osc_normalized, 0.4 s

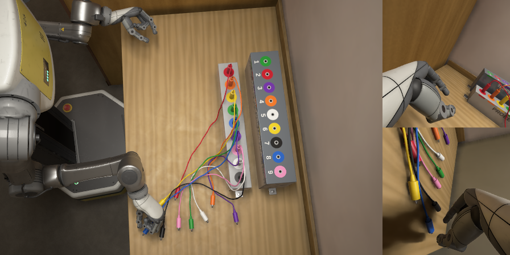R 290 -485 49, -42 -57 -71, 80 -60 0, 15, tips 15 28 134, 17 70 136, 7 47 80, -10 44 71. L 415 156 160, 54 -67 -51, -78 -63 0, 12, tips 15 -30 134, 17 -71 135, 7 -47 80, -11 -44 71. Base. Camera 443 -519 1460, 4 24 -97, 98 -18 -1

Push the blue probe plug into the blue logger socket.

[-0.005, -0.005, -0.183, 0.000, 0.003, 0.041, 0.75, 0.000, -0.010, 0.004, -0.006, 0.024, 0.004, 0.000, -0.008, -0.001, -0.007, 0.000, -0.001, -0.001, -0.002, 0.001, 0.000, 0.000, 0.000, 0.76, 0.000, 0.000, 0.000, 0.000, 0.000, 0.000, 0.000, 0.000, 0.000, 0.000, 0.000, 0.000, 0.000, 0.000, 0.000]
